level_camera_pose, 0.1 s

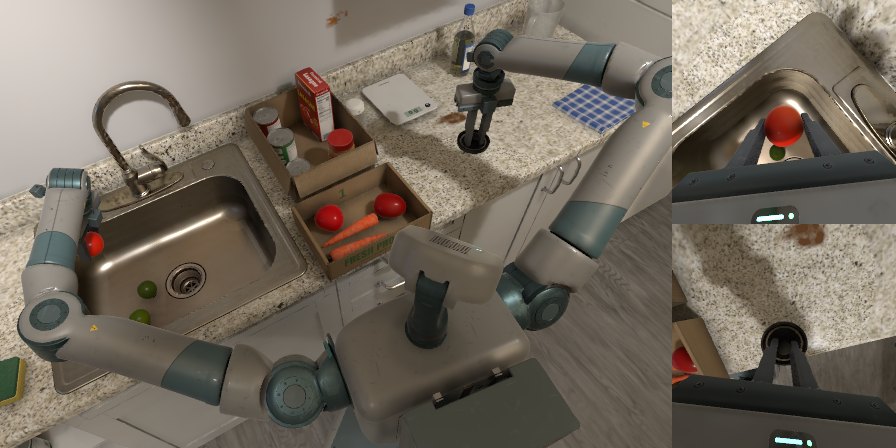R 298 835 866, 0 100 0, 100 0 9, 22. L -728 918 637, -34 94 1, 4 0 100, 64. Base. Camera 1113, -7 81 59, 100 8 0
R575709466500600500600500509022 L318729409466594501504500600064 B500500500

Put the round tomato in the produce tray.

R575709466500600500600500509001 L330716411466594501505500600062
